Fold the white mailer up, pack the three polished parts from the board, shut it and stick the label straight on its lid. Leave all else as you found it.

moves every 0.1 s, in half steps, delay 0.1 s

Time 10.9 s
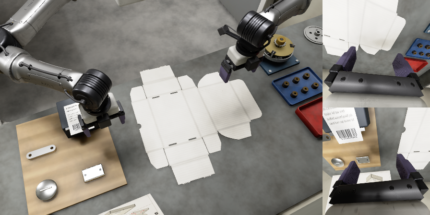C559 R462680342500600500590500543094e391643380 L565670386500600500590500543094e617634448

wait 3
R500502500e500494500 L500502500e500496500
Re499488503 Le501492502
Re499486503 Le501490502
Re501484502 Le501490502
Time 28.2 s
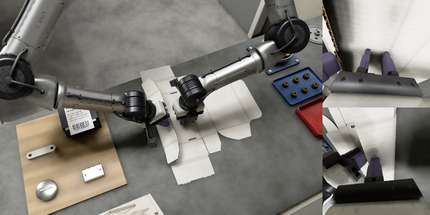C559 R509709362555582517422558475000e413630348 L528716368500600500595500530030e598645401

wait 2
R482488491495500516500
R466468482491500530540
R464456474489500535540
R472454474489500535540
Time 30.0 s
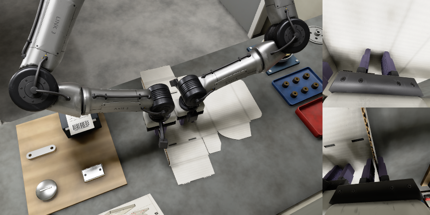C559 R503709354500600499405500470004e429631340 L528716368500600500595500530030e598645401

hold
hold
L499494509
L496468518
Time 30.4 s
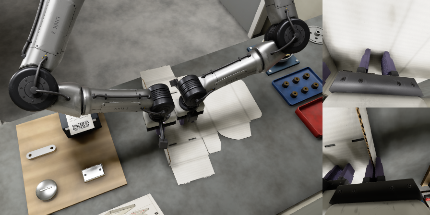C559 R503709353500600499405500470003e429631340 L527716369500600500595500530030e598645402

L493448523
L499444522500502500470
L522460522500516500500
R501500502500504500500 L546476524500528500500e552470503
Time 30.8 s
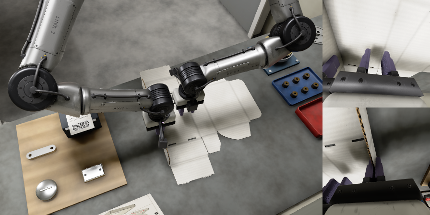C559 R503709353500600499405500470003e429631340 L528705374500600500597500525030e604642401

R509500514500516500500 L558482527500534500500
R516502528500530500500 L557484525500536500500
R517502537501536502500 L557484525502534499500
R517502537500538500500e515522507 L558482527502534499500
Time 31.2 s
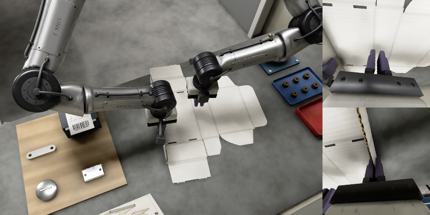C559 R505709359500600500401500489003e430634342 L541701379500600500600500499000e616635404

R518502534500538500500e516522509 L557482525500534500500
R518500534502536499500 L559484524500534500500
R518500534502536499500 L559484524500534500500
R516502535500536500500 L558484527502534499500e549458521
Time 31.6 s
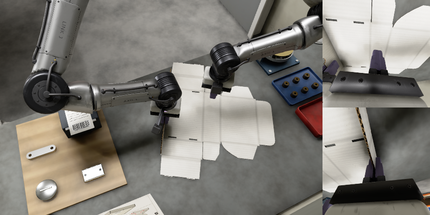C559 R509709366501600500402501518003e433640344 L554697385499600500596500473000e628627410

R516502535501536502500 L557482531502532499500
R515500533503536501500 L554482534500526500500
R518500534500536500500 L535490541500502500500
R517502537500536500500 L513498544500476500500
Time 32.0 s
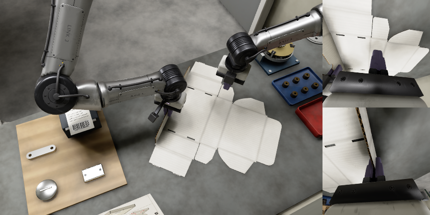C559 R514709375500600499412500548003e437647349 L565693394500600500592500461000e638620417

R516502535502536499500 L498502545500466500500
R515500533502536499500 L495502542500464500500
R518500534500536500500 L496502539500464500500
R517502537500536500500 L496502539502466499500e501518523
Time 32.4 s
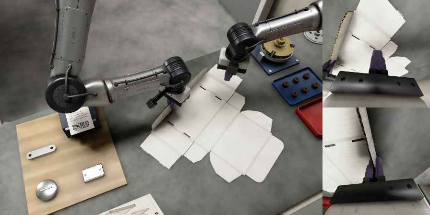C559 R517709381500600499427500568003e440653354 L564694402499600500599500484000e640626424

R517502537502538499500 L495502540502466499500
R516500535502538499500 L495502540500466500500
R518500534502536499500 L495502540500466500500
R517500532500532500500 L497504541500466500500
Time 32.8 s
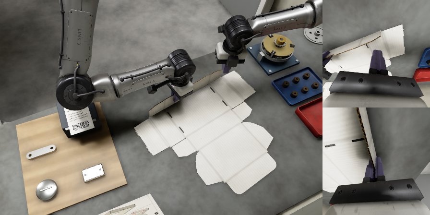C559 R521709390500600500452500588003e444660361 L563694412500600500599500514000e641630431

R510500518500520500500 L496502539500466500500
R503502508 L496506539500466500500
L495524535500468500500
L493546530500472500500e491530529
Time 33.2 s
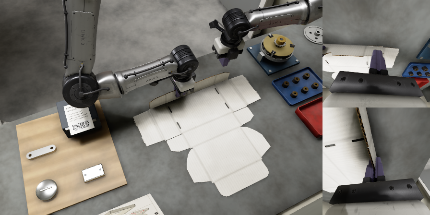C559 R522709391500600499457500590003e445662364 L562696419500600500593500536000e640636439

R500500500 L495570516500484500500e486530520
L499584503e481530513
L499564496500500500500e485520505
L501534496
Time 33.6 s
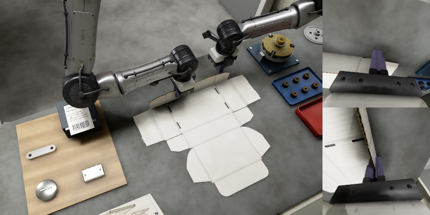C559 R522709392500600500457500590003e445662364 L561712421500600500591500542000e637642442

L501512497
hold
hold
hold
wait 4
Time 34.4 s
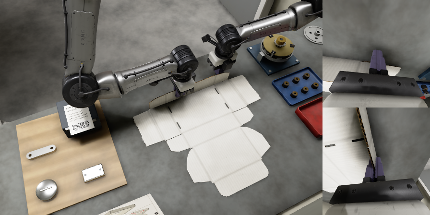C559 R522709391500600500457500590003e445662364 L562713421500600500591500542000e637643442

L507500485
L517502469
R502502499 L526502466
L528500471
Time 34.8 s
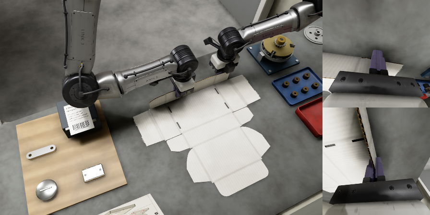C559 R522709391500600499457500590003e445662364 L565714416500600500591500542000e638641441

L519500468
L506500462e498492475
L493500462e491496467
L487500462
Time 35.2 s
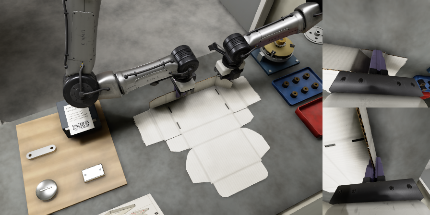C559 R522709391500600499458500591003e445662364 L567714407500600500591500542000e638639437

L484500459
L484500453
L484498446
R501500502502500499500 L484500446
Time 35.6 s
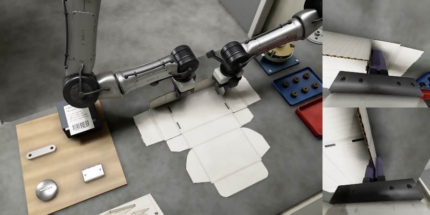C559 R522709391500600499458500591003e445662364 L563713397500600500591500542000e634639429

L476500462
L467500484
L463500504
L464500512e478512486
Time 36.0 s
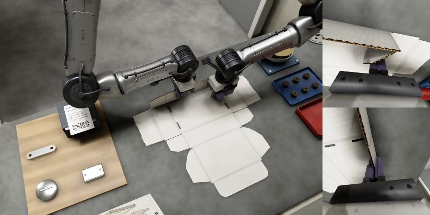C559 R522709391500600500458500591003e445662364 L557713393500600500591500542000e629642424

L463500517
R500502500 L470494517
L494466506
L520434489
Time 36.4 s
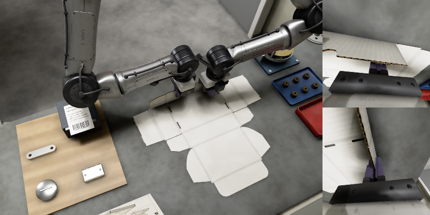C559 R522709392500600500457500590003e445662364 L551710396500600500591500542000e626643423

L528420484e532454489
L520424491e527458487
L509454497
hold
